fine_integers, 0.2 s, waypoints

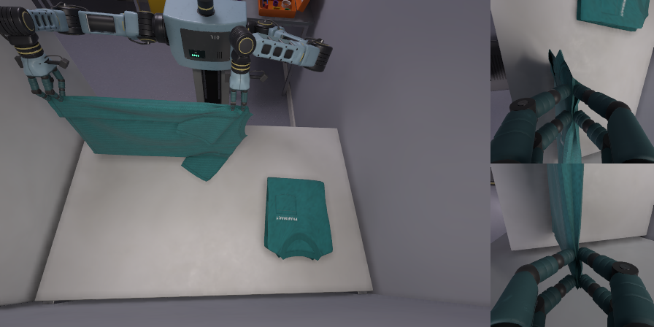R 425 -483 386, 29 0 -96, 96 0 29, 1, tips 18 -4 130, 19 13 133, -19 15 131, -19 -3 130. L 426 127 373, 29 0 -96, 96 0 29, 0, tips 19 7 132, 19 -9 132, -19 -7 132, -19 9 132. Base. Camera 984 83 1056, -43 9 -90, 2 100 9
42541,-48285,38564,20667,20597,3001,87,1801,-385,13034,1857,1323,13254,-1857,1488,13127,-1857,-274,13015,42600,12690,37319,20641,20606,3048,23,1851,723,13199,1857,-921,13187,-1857,-736,13188,-1857,895,13233,0,0,0

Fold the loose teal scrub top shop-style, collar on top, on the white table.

37757,-48286,36729,20793,20751,2782,0,1816,2378,11163,1857,-3087,9915,-1857,-2624,10253,-1857,3350,9826,37740,12765,35536,21277,21219,1966,91,1845,-2360,11115,1857,3287,9848,-1857,3364,9847,-1857,-3271,9853,5,3,0
